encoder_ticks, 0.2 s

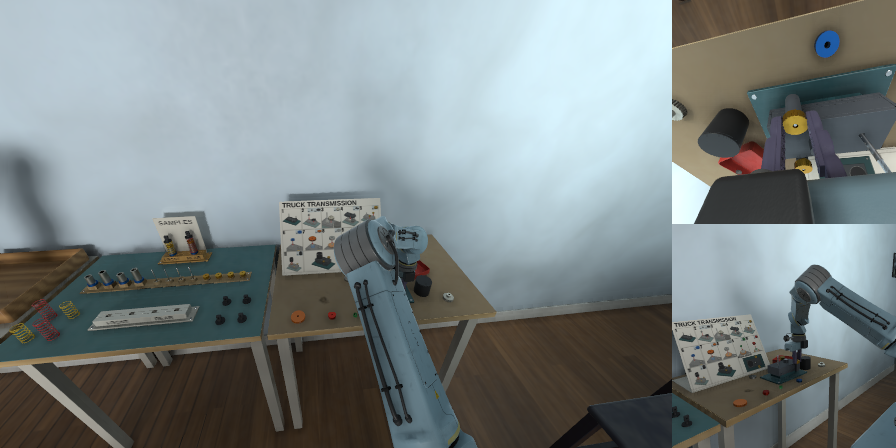R joints -18 54 -52 90 28 71 111, 614 -122 877, 0 0 -100, -3 100 0, 23. Torso joints 476. Camera 29 174 1488, 86 -10 -51, -11 -99 0
1845,2662,1455,3071,2365,2854,3315,23,476

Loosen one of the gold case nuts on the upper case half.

1891,2628,1548,3058,2297,2808,3068,0,476
